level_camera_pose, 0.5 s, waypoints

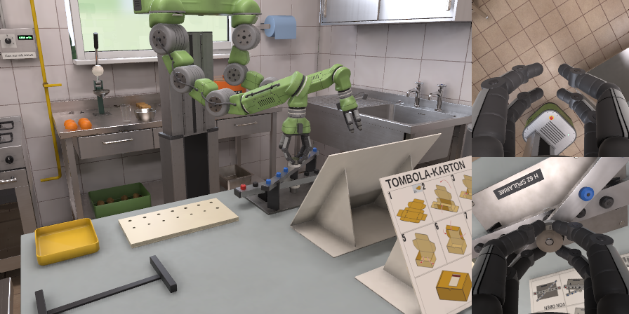R 199 421 1277, 0 100 0, 99 0 14, 7, tips 19 -13 146, 18 10 146, -18 14 147, -18 -13 147. L 532 418 1701, 33 94 -4, -8 -1 -100, 18, tips 18 17 146, 18 -17 147, -18 -17 147, -18 17 147. Base. Camera 554, 0 31 95, 100 1 0
R550605569500600500599500514007t500500500i500500500m500500500r500500500 L633605675533594496492499400018t500500500i500500500m500500500r500500500 B500500500

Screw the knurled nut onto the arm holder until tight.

R550605569499600500600501495006t499502500i500499500m500497499r500503499 L633604675534594496492499400018m500501499r500499500 B500499500
